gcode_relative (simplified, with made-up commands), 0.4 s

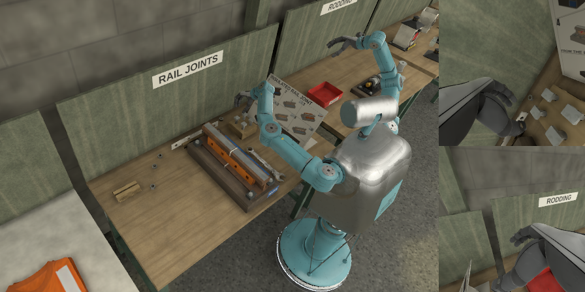R 549 -332 481, 45 54 -71, 77 -64 0, 83, tips 15 -2 124, 24 96 125, 6 96 125. L 723 110 175, 5 30 -95, -100 9 -3, 42, tips 15 -18 125, 24 -75 125, 6 -75 125. Base. Camera -173 1143 1329, 48 -48 -74, -64 -76 8

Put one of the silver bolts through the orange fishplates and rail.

T2 G91 G1 X7.7 Y1.7 Z-21.8 A1.5 B1.2 C2.8 S41.8
